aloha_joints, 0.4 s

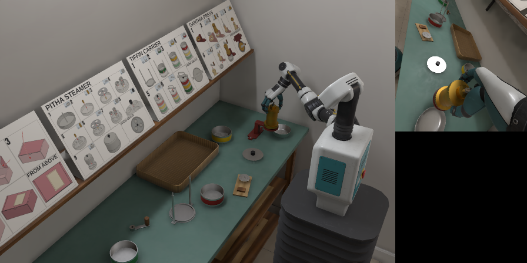R joints 56 50 45 64 -102 -76, 476 -581 193, -1 -2 -100, 63 78 -2, 64, tips 15 6 124, 24 85 125, 6 85 126, -10 40 66, -21 39 60. Torso joints 369. Base. Camera -231 1376 1457, 42 -71 -57, -86 -51 0
[0.971, 0.875, 0.787, 1.126, -1.780, -1.333, 0.67, 0.015, 0.006, 0.124, 0.024, 0.085, 0.125, 0.006, 0.085, 0.126, -0.010, 0.040, 0.066, -0.021, 0.039, 0.060, 0.369, 0.000, 0.000, 0.000]

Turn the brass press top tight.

[0.597, 1.027, 1.199, 1.325, -1.486, -0.806, 0.49, 0.016, 0.027, 0.123, 0.023, 0.077, 0.126, 0.006, 0.074, 0.124, -0.010, 0.040, 0.063, -0.020, 0.039, 0.057, 0.369, 0.000, 0.000, 0.000]
